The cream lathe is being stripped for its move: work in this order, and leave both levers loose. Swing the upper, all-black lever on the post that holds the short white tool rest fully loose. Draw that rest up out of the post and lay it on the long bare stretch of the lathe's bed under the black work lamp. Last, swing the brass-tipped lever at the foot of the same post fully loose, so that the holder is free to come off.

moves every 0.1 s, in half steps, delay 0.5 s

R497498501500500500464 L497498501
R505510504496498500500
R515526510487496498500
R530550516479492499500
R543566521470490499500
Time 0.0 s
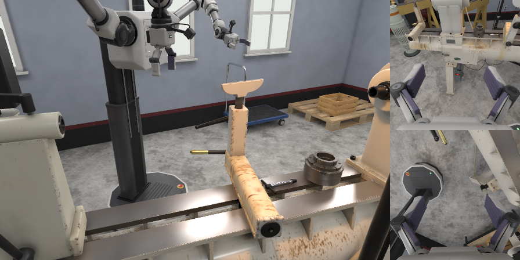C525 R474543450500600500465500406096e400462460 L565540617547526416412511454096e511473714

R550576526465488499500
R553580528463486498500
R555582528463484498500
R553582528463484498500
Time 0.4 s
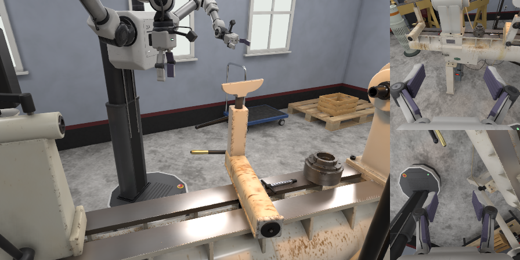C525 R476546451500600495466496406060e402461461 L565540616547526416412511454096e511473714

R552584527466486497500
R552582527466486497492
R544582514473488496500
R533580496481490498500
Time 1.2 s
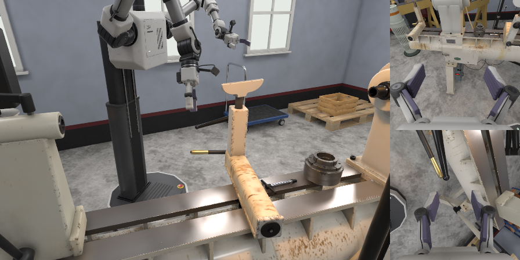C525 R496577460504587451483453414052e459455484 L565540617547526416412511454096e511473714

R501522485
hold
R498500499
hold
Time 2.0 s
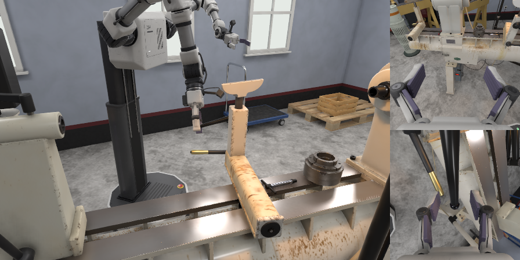C525 R500594454507584446485447416052e474472483 L565540617547526416412511454096e511473714

hold
hold
R496500500500500500460
R496500500500500500460
R496500498500500500460
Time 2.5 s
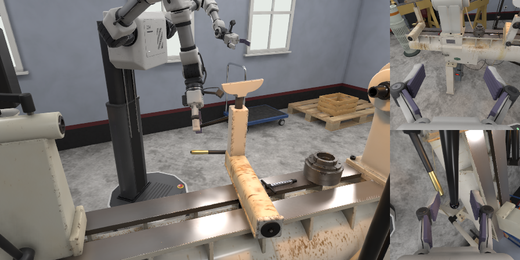C525 R500594454507584446485447416052e474473483 L565540617547526416412511454096e511473714

R498498499500500500468
hold
hold
hold
R495488497497496501500
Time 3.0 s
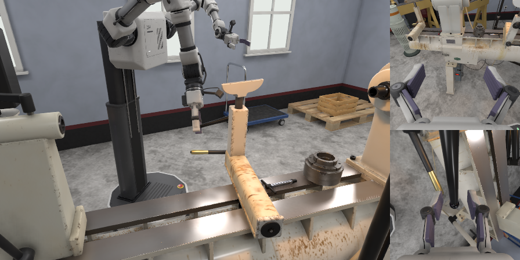C525 R500594454507584446485447416032e474473483 L565540617547526416412511454096e511473714

R490472498495490506500
R488450497492480512500
R488426497490474517500
R495412497491468518500
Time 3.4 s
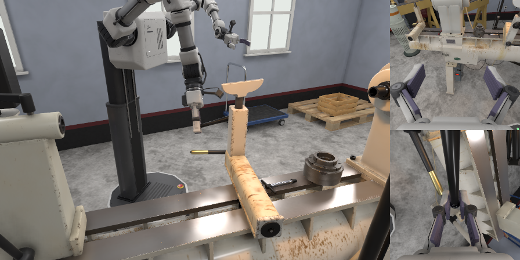C525 R500594454506584446485448416014e474473483 L565540617547526416412511454096e511473714

R505410498493468519500 L492496503
R515418501498468519500
R524420500501468521500
R532422502506468520500
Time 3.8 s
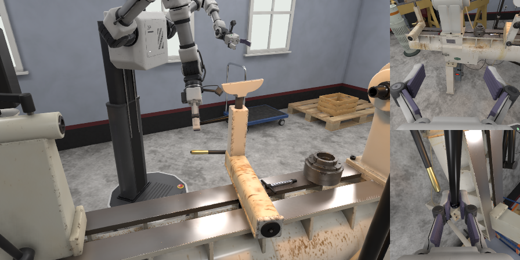C525 R498588454506583444498444417014e470467483 L566540616547526416412511454096e511473714

R540428504507470519500
R540440504508476517500
R537454502507480512500
R526470501506488507500
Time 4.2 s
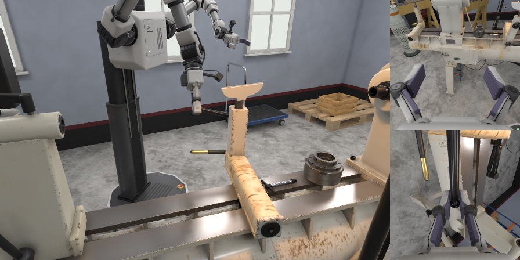C525 R500574454507583444520444419014e464458486 L565540617547526416412511454096e511473714

hold
R507492499498496499500
hold
L500500500
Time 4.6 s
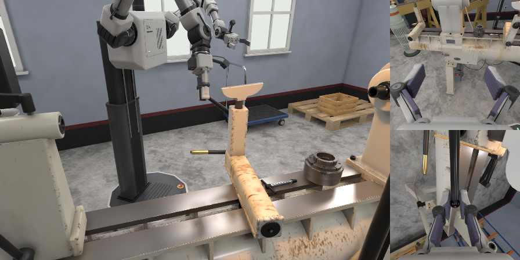C525 R506563455504587451541453422014e460451491 L565540617547526416412511454096e511473714

hold
hold
R503496499497502496526 L499500502
R498498499496504494500
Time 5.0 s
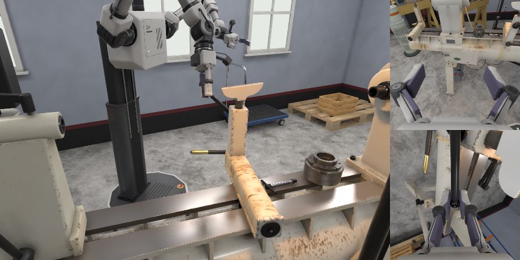C525 R508561455504588452545456423014e460450492 L565540617547526416412511454096e511473714

R495478511
R491454524500502496500
R491428524512500493500 L493496501
R493420514526498488500
